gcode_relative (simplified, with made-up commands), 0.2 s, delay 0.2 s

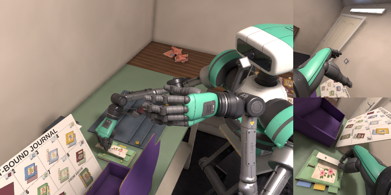R 557 -231 64, -1 2 -100, 74 67 1, 0, tips 15 41 124, 16 58 126, 7 45 63, -10 42 56, -22 42 51. L 500 179 610, 73 -67 -11, -68 -70 -22, 96, tips 15 12 123, 21 -106 124, 4 -106 125, -13 -107 122, -28 -104 102. Base. Camera 708 705 979, -27 -79 -56, -96 28 6

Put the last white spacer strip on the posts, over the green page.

T1 G91 G1 X-0.3 Y5.0 Z-4.1 A0.2 B0.0 C0.0 S0.0
